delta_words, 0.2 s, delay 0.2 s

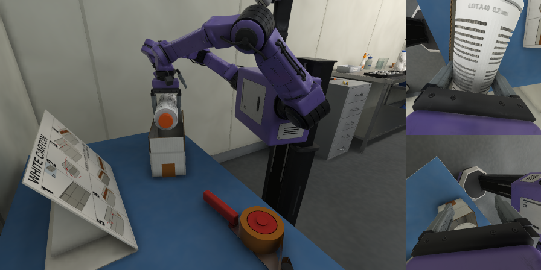R -129 227 1001, 47 88 5, 88 -47 10, 94. L -138 258 784, -1 100 0, -99 -1 -12, 82. Base. Camera 473, 1 42 91, 100 -1 0

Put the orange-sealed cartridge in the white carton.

R right 0 L right 1 down 57 tipaway 0 close 10
